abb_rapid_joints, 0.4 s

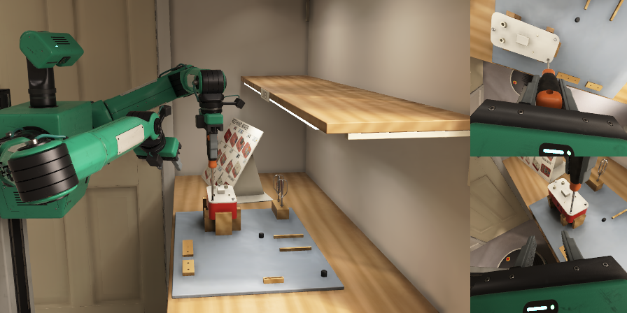R joints 106 64 -92 138 -76 43 1, 419 -96 252, 20 74 -64, 96 -27 -1, 46. L joints 113 20 -93 97 -69 93 -90, 533 18 262, 0 1 -100, 24 -97 -1, 33. Torso joints 606. Base. Camera 594 -1499 577, 0 98 -21, 100 -1 -1
T_ROB_R: MoveAbsJ [106.4,63.7,-91.5,138.1,-75.8,43.4,0.8], vmax, fine, tool0;
T_ROB_R: g_MoveTo 46.4;
T_ROB_L: MoveAbsJ [112.6,20.4,-93.5,96.7,-68.5,92.6,-90.1], vmax, fine, tool0;
T_ROB_L: g_MoveTo 32.5;
Set_torso [606.1];
Set_base [0.0,0.0,0.0];

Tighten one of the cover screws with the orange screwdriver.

T_ROB_R: MoveAbsJ [106.3,63.7,-91.5,138.1,-75.7,43.3,0.8], vmax, fine, tool0;
T_ROB_L: MoveAbsJ [108.1,20.7,-88.4,97.2,-72.1,96.0,-137.4], vmax, fine, tool0;
T_ROB_L: g_MoveTo 22.7;
